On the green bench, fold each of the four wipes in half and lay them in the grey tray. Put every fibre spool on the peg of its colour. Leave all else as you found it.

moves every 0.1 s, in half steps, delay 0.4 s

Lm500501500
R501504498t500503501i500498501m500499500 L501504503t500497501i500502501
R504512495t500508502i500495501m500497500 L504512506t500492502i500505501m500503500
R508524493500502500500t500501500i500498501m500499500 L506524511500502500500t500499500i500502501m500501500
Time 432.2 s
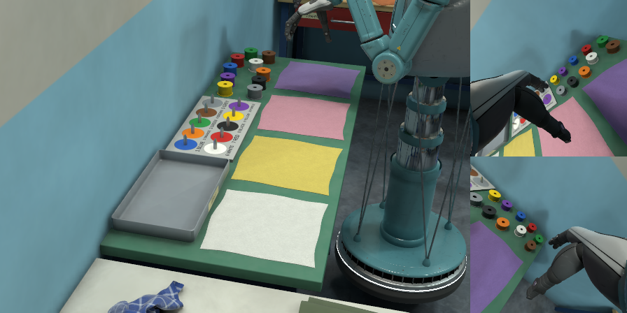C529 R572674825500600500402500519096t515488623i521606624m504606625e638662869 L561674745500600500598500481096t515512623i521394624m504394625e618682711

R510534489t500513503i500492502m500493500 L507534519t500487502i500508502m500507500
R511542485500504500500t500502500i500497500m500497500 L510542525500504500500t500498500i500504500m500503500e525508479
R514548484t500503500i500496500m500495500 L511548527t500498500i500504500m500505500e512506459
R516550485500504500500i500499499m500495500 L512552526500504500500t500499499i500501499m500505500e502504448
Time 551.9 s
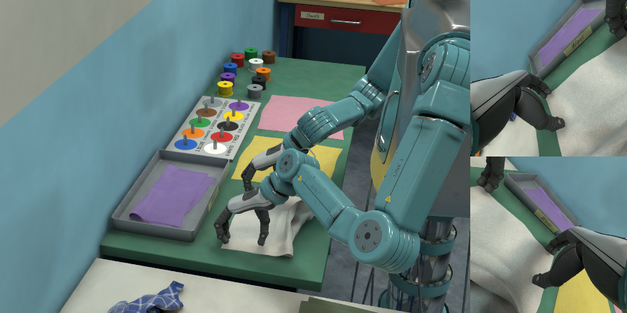C529 R525721600500600504403499526061t515509624i521585625m504585625e593679651 L511721555498600496598501481061t515491625i521415626m504415626e569671485

R500504500 L500502500
hold
hold
hold
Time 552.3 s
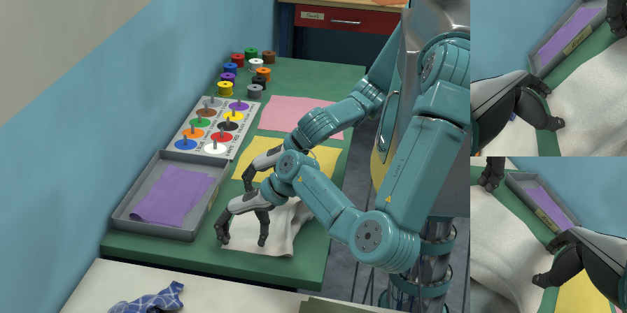C529 R526721600500600504403499526061t515509624i521585625m504585625e593679651 L511722555498600496598501481061t515491625i521415626m504415626e569671485

R500502500 L500504500
R500508500 L500508500
R500512500 L500514500
R500514500 L500514500
R500514500 L501516498
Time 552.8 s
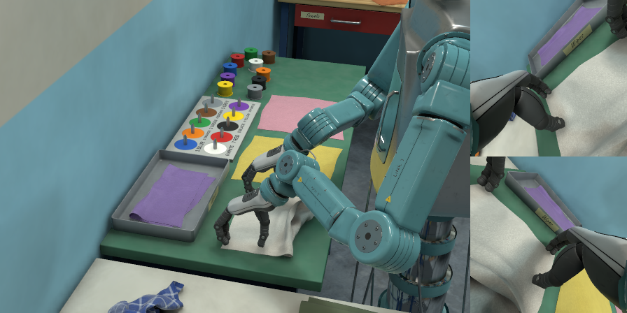C529 R526722600500600504403499526061t515509624i521585625m504585625e593679651 L511722555498600496598501481061t515491625i521415626m504415626e569671485

L501514498
L503512499t501499500
R502510501m500501500 L503510499
Ri501501500 Lt502499500i501499500
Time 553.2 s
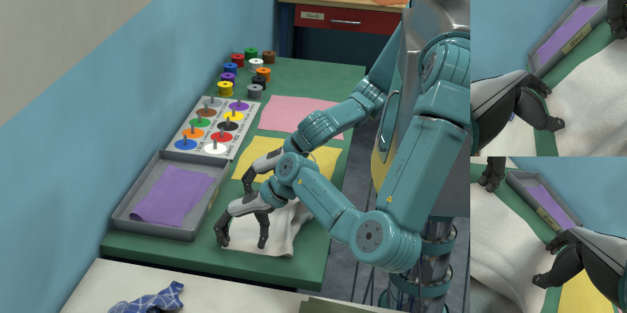C529 R526723600500600504403499526061t515508624i521585625m504585625e593680651 L511723555498600497598501481061t514492624i521415626m504415626e569671486

hold
R500508500
Rt501501501
Lt502499501m500500499
Rm499501501
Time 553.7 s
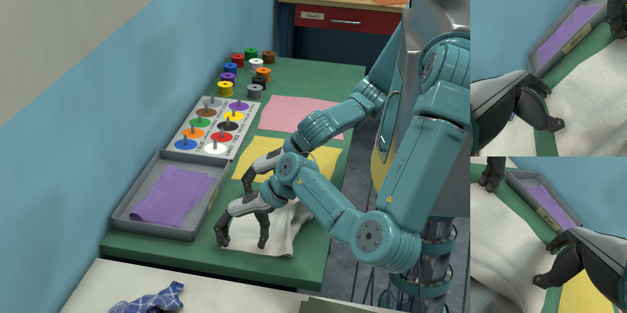C529 R526723600500600504403499526061t515508624i521585625m504585625e593680651 L511723555498600496598501482062t514492624i521415625m504415626e569672486

Rt502501500
L501510498
R501510503501500498500i501500501 Lt503499500m500500501
R501510503500500496500m500501500 L501508498498500499500
Rt503501500
R501510503t501500500 L500510500i500501500
Rt499500500
Ri500501500m501500500 L500510500501500498500
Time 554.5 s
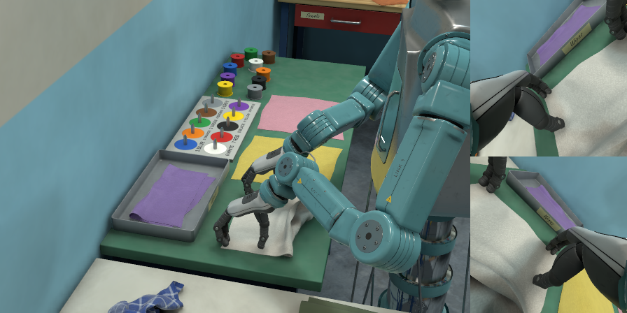C529 R525723600501600504403500525061t514509624i521585625m504585625e593680651 L511723555499600496598500482061t514491625i521415625m504415625e569672486

hold
hold
R501510503501500498500t499501500m500499500 L503510499t502498500i500502500m500501500
Rt499505500i500496500m500495500 Lt501495500i500505500m500505500
hold
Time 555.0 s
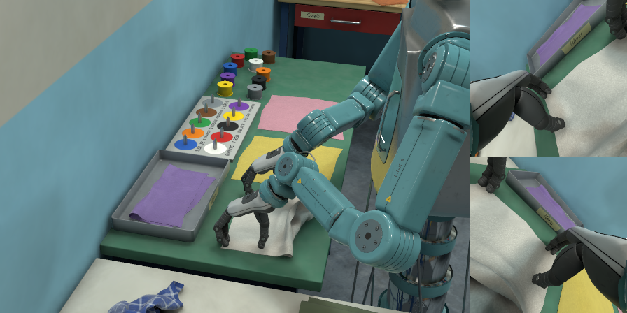C529 R525723600501600503403500526061t516509625i521585626m504585625e593680651 L511723555499600496598500481061t515492624i521415625m504415625e569672486

Rm500495500 Lt500495500m500505500
Rm500495500 Li500505500m500505500
Ri500496500m500495500 Lt501495500i500505500m500505500
Rt500499500i500501500m500495500 Lt501499500i500505500m500505500
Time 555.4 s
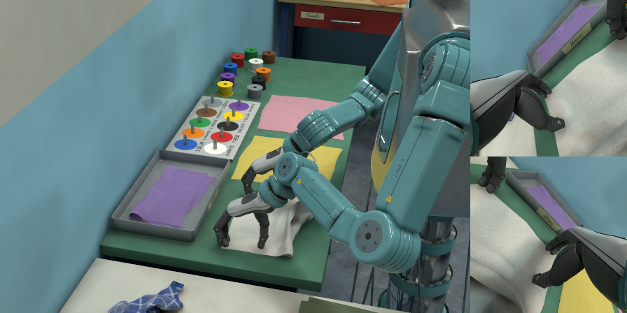C529 R525723600500600503403499526059t516509625i521584626m504583625e593680651 L511723555499600496598500481060t515492624i521416625m504417625e569671486

Rm500495500 Lm500505500
Rm500494500 L503512499i500505500m500506500
R504512502
Rt500504500i500498500m500498499 Li500499500m500506499
